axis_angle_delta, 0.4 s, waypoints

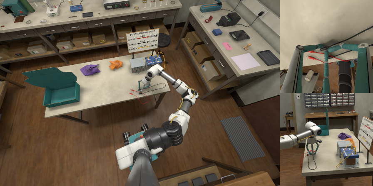R 526 -216 831, 5 34 -94, -93 -33 -17, 20, tips 0 -18 199, 12 7 167, -16 9 200. Base. Camera 84 -32 1820, 37 -15 -92, -38 -93 0

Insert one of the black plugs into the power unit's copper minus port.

position: 0.0 0.0 -0.1; gripper: 0.9; thumb: 0.0 0.9 0.0; index: 0.0 0.0 0.0; middle: 0.8 -0.5 0.0
base: 0.0 0.0 0.0
